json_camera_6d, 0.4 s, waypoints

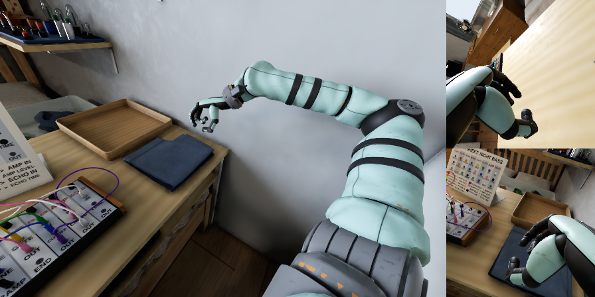R -69 -53 468, -40 90 20, -81 -44 38, 12, tips 15 22 91, 14 57 92, 5 36 62. L -672 315 -9, -12 87 48, 99 10 7, 12, tips 14 -22 91, 14 -57 91, 5 -37 62. Base. Head -45 32. Camera 1331, 13 -77 -63
{"right": {"position": [-0.069, -0.053, 0.468], "rotation": [-0.430, 0.006, -0.903, -0.810, -0.444, 0.383], "gripper": 0.012, "thumb": [0.015, 0.022, 0.091], "index": [0.014, 0.057, 0.092], "middle": [0.005, 0.036, 0.062]}, "left": {"position": [-0.672, 0.315, -0.009], "rotation": [-0.015, -0.485, 0.875, 0.992, 0.101, 0.074], "gripper": 0.012, "thumb": [0.014, -0.022, 0.091], "index": [0.014, -0.057, 0.091], "middle": [0.005, -0.037, 0.062]}, "base": [0.000, 0.000, 0.000], "head": [-0.792, 0.552]}

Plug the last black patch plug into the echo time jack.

{"right": {"position": [-0.071, -0.053, 0.466], "rotation": [-0.433, 0.010, -0.901, -0.810, -0.442, 0.384], "gripper": 0.012, "thumb": [0.015, 0.022, 0.091], "index": [0.014, 0.057, 0.092], "middle": [0.006, 0.037, 0.062]}, "left": {"position": [-0.673, 0.316, -0.010], "rotation": [-0.014, -0.487, 0.874, 0.992, 0.101, 0.073], "gripper": 0.012, "thumb": [0.015, -0.022, 0.090], "index": [0.014, -0.056, 0.091], "middle": [0.005, -0.037, 0.063]}, "base": [-0.002, -0.052, -0.082], "head": [-0.790, 0.553]}
